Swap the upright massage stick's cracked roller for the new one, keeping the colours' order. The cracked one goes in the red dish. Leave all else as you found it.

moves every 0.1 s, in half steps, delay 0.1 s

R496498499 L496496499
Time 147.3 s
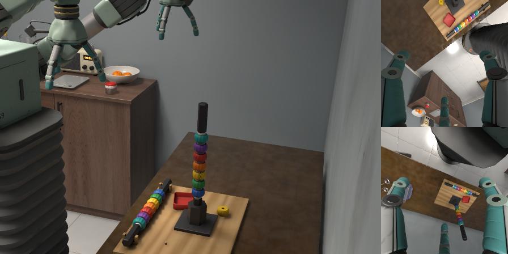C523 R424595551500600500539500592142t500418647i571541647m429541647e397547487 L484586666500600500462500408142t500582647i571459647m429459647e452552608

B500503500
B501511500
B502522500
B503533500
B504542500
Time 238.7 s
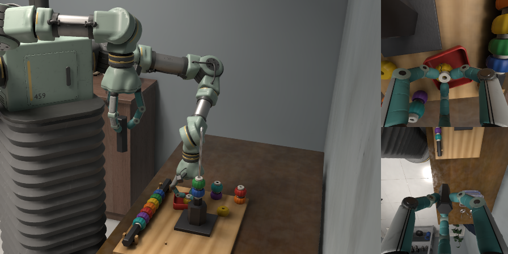C523 R460617530500600500567500426021t500481646i517509646m484509647e389561531 L505723625500600500401500488023t500519632i517491633m483490633e517622681

Lt500501499i499500499m501500499
Lt500499498i497502497m503502497
Li497502497m504502497
Lt500497499i496502498
Lt500498500
hold
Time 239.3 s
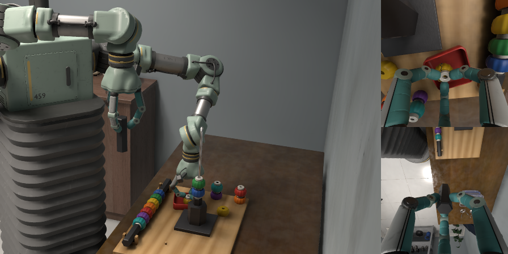C523 R460617530500600500567500426021t500481646i517509646m484509647e389561531 L505723625500600500401500488019t500518631i514492631m485491631e517622681

Li498502499m502502499
hold
hold
L498494502
L498488502
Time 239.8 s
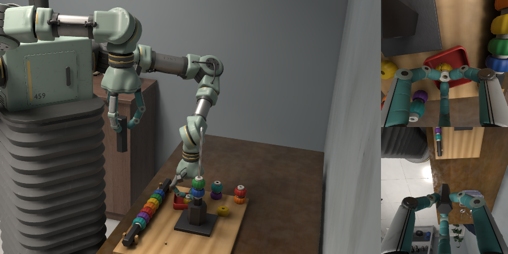C523 R460617530500600500567500426021t500481646i517509646m484509647e389561531 L505722624500600500401500488019t500518632i514492632m485492632e517622681

L498482500
L498474500
L496460501
L496442501500498498500
L498418500500496498500
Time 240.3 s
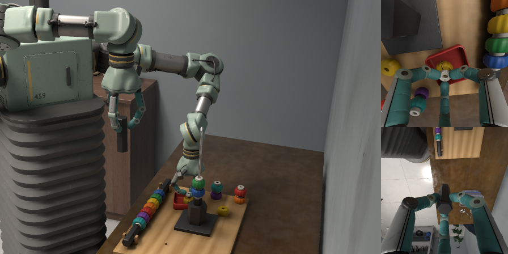C523 R460617530500600500567500426021t500481646i517509646m484509647e389561531 L506719625500600500401500488018t500518632i514492632m485492632e516621682

L500396502500494500500
L514398508500492500500
L529416515
L555456523500492500500
L581494530500492500500
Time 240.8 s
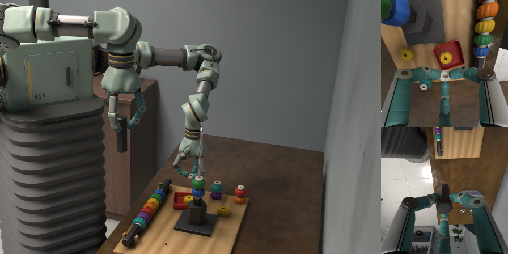C523 R460617530500600500567500426021t500481646i517509646m484509647e389561531 L508701626501600500401501484018t500518632i514492632m485492632e514614690

L595526522500490500500
L598544505500490500500e512504474
L584552469500490500500
L569554433500490498500
L551552412500492498500
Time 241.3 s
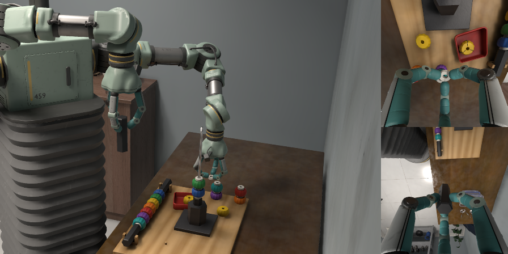C523 R460617530500600500567500426021t500481646i517509646m484509647e389561531 L526705628500600500403500477018t500518632i514492632m485492632e515613689

L536550406500492498500
L523544425t500497498i498502499
L512542453
L504530479
L499516494
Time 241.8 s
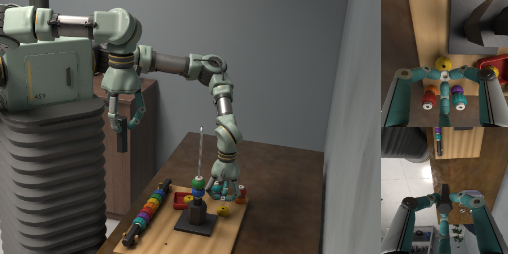C523 R460617530500600500567500426021t500481646i517509646m484509647e389561531 L535716611500600500404500472018t500518632i515492632m485492632e519620670

hold
hold
hold
L496508503
L497516505
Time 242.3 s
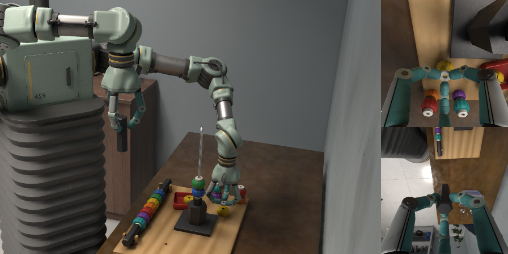C523 R460617530500600500567500426021t500481646i517509646m484509647e389561531 L535719610500600500404500472018t500518632i515492632m485492632e519621668

L497522507
L499520504
L498516502
L498510500t500498499i498501499m501502500
Lt500499500i499500500m500501500
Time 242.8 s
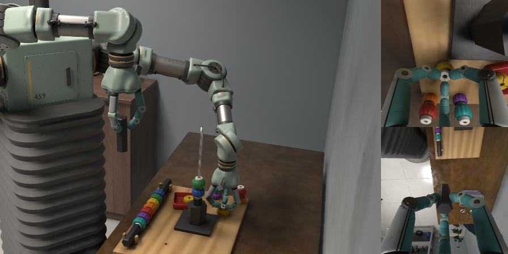C523 R460617530500600500567500426021t500481646i517509646m484509647e389561531 L535723611500600500404500472018t500518632i515493632m485492632e519623667

L496502503t500501500i501500500m500499500
Lt500503500i502499500m498498500
Lt500504500i504498500m497498500
Lt500505500i504497500m496498500
Lt500504500i505496500m496497500
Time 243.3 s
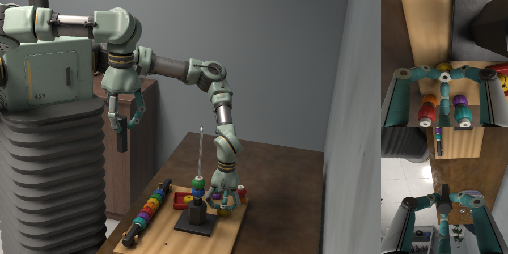C523 R460617530500600500567500426021t500481646i517509646m484509647e389561531 L535724611500600500404500472023t500520632i517492632m483491632e519624667

Lt500503501
Li502498501m498498501
hold
hold
hold
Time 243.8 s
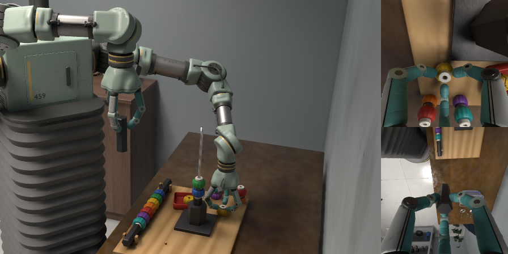C523 R460617530500600500567500426021t500481646i517509646m484509647e389561531 L535724611500600500404500472033t500525633i521488633m479488633e519624667

L498486500
L498474500
L498464500
L496458501500498500500
L496448501500492500500
L496434499502482498500
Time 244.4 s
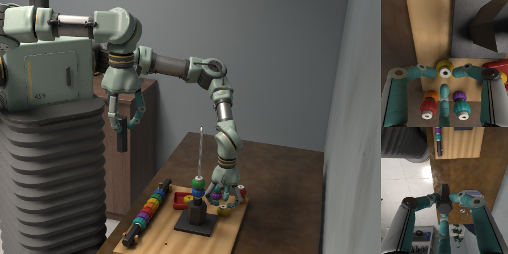C523 R460617530500600500567500426021t500481646i517509646m484509647e389561531 L535719611500600500404500472033t500525633i521488633m479488633e519622669

L496412501503464495500
L496392499503448493500
L498380500505432493500
L496380499507426493500
L496394499507430493500
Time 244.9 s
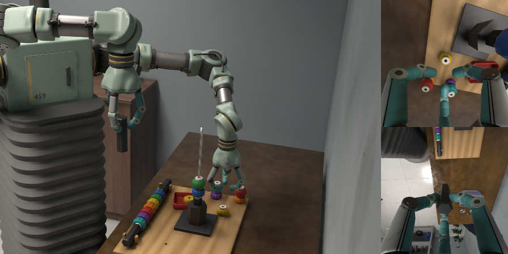C523 R460617530500600500567500426021t500481646i517509646m484509647e389561531 L535701611503600501415504447033t500525633i521488633m479488633e519614674

L496418499507438495500
L496466499506446497500
L498516498506448497500
L498568498508440497500e505526460
L498598498509432496500
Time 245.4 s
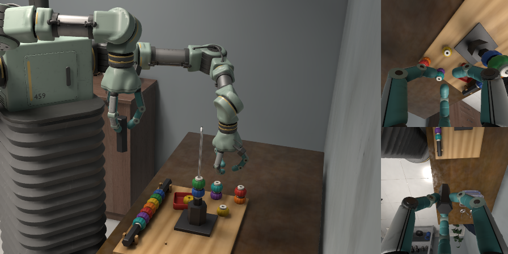C523 R460617530500600500567500426021t500481646i517509646m484509647e389561531 L535688611505600508448509415033t500525633i521488633m479488633e519610673

L496612499509434496500
L496612499508442497500
L496592501504458497500
L496566501502472498500
L496534501
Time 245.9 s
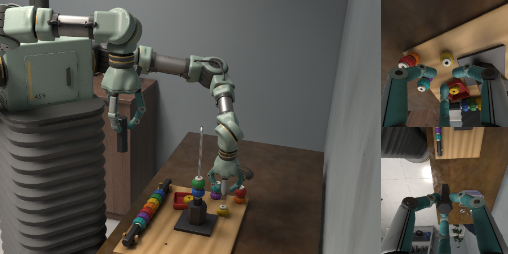C523 R460617530500600500567500426021t500481646i517509646m484509647e389561531 L535710611501599516489516402033t500525633i521488633m479488633e520620664

L496514501
hold
L498498500500500500500
Rm511492494
hold
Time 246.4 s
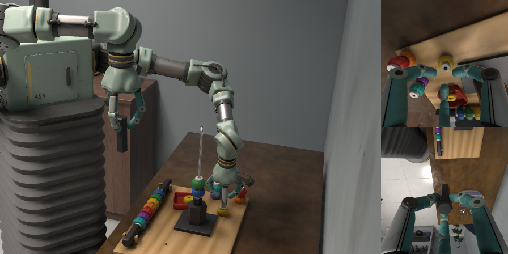C523 R460617530500600500567500426021t500481646i517509646m484509647e389561531 L535715611501599516495516401033t500525633i521488633m479488633e519623662

hold
Lt500502502i502499502m498499502
Lt500514510i512493510m487493510
Lt500534516i530482516m469483516
Lt500547512i541476512m459476512
Lt500542504i537479504m463479504
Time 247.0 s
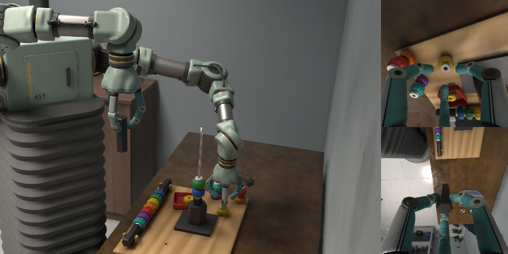C523 R460617530500600500567500426021t500481646i517509646m484509647e389561531 L535715611501599516494516401061t500539643i533481643m467481643e519623662

Lt500526498i524487498m477486498
hold
hold
hold
Lt500489500i493504500m507504500
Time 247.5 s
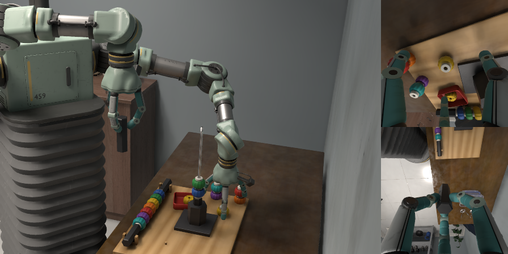C523 R460617530500600500567500426021t500481646i517509646m484509647e389561531 L535715611501599516494516401142t500581647i571460647m430459647e519623662

Lt500487500i490506500m510506500
Li491505500m510506500
Lt500493499i491505499m509505499
Lt500495499i491505499m509506499
Lt500495500i491505500m509506500
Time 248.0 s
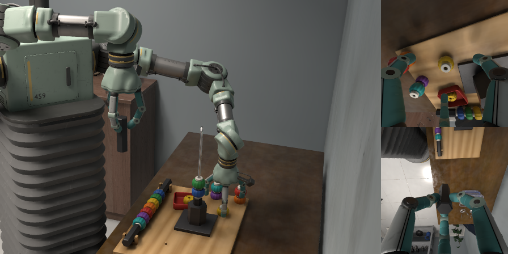C523 R460617530500600500567500426021t500481646i517509646m484509647e389561531 L535715611501599516494516401121t500568647i560466647m441466647e519623662

Lt500494500i490505500m510506500
Lt500493500i489506500m511506500
Lt500492500i490506500m510506500
Lt500492500i490506500m511506500
Lt500492500i490506500m511506500
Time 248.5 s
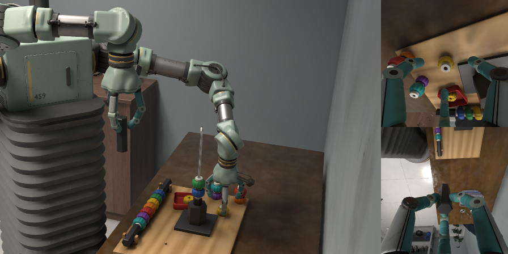C523 R460617530500600500567500426021t500481646i517509646m484509647e389561531 L535715611501599516494516401091t500558646i545474647m456475646e519623662

Lt500492500i490506500m510506500
Lt500492500i491505500m504502500
Lt500488500i495503500m504503500
Lt500488500i497502500
Lt500499500i498501500m502501500
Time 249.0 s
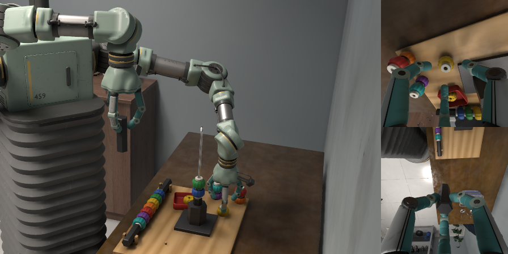C523 R460617530500600500567500426021t500481646i517509646m484509647e389561531 L535715611501599516494516401064t500545647i532482647m467481647e519623662

Lt500498500i494503499m506503499
Lt500496500i499500500m501500500
Lt500496499i497502499m503501499
Lt500495499i498502499m503502499
Lt500498500i502499500m499499500
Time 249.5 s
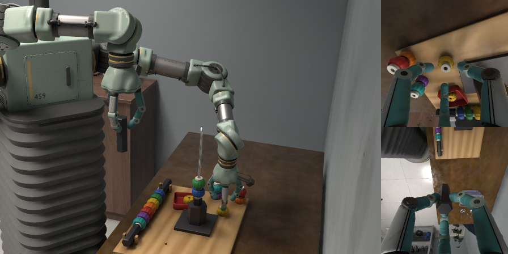C523 R460617530500600500567500426021t500481646i517509646m484509647e389561531 L535715611501599516494516401053t500537647i528483646m471483646e519623662

hold
hold
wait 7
L496502501
L496512501500498500500
L496524501
